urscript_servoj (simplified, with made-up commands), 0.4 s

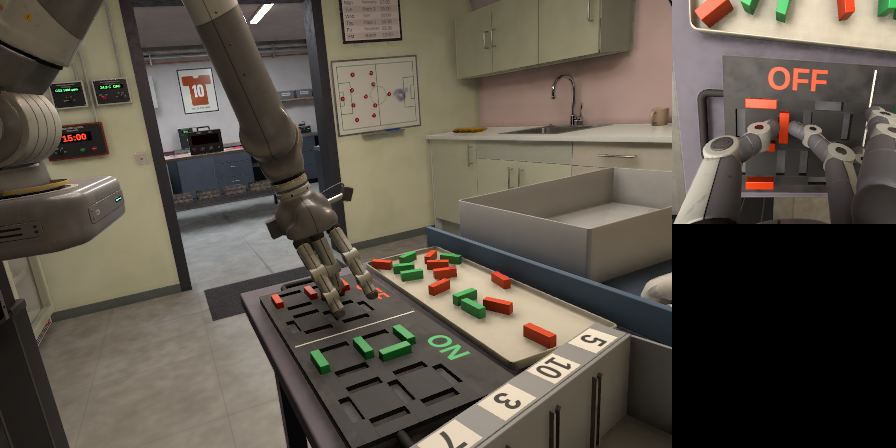R joints 7 33 2 130 12 3 62, 519 -34 44, 24 1 -97, 16 -99 3, 9, tips 0 -18 176, 30 110 168, 0 15 178, -30 110 168. Torso joints 841. Camera 398 -765 337, 19 95 -24, 97 -22 -11
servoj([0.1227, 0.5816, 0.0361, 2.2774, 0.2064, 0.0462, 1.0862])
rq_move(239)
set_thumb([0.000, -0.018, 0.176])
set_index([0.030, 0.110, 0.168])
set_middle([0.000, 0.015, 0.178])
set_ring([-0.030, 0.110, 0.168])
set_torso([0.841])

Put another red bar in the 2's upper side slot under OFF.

servoj([0.1243, 0.5985, 0.0402, 2.2731, 0.2113, 0.0309, 1.0893])
rq_move(232)
set_thumb([0.000, -0.020, 0.176])
set_middle([0.000, 0.018, 0.178])
